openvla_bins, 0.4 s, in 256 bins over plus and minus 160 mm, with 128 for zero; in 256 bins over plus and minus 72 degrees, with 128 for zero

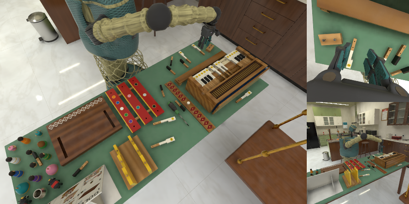R 390 -449 1153, 1 49 87, -83 48 -26, 48. Base. Camera 890, -1 -49 -87

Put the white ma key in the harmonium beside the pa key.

123 106 152 128 128 128 109 128 128 128
